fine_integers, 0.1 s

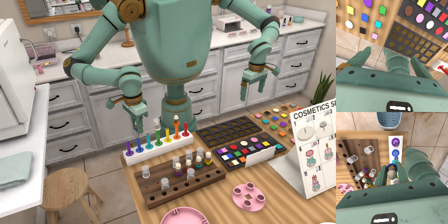R 270 -371 166, 1 0 -100, -100 -3 -1, 27. L 377 162 171, -1 0 -100, 0 -100 0, 110. Base. Camera 951 -650 713, -71 44 -55, 56 83 -6
26964,-37065,16594,-22578,21826,-126,2684,37666,16215,17081,31367,-3,-121,11000,0,0,0

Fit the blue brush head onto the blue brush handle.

25565,-37238,16174,-22606,21851,-24,0,37691,16220,17070,31375,-3,-121,11000,6,8,0
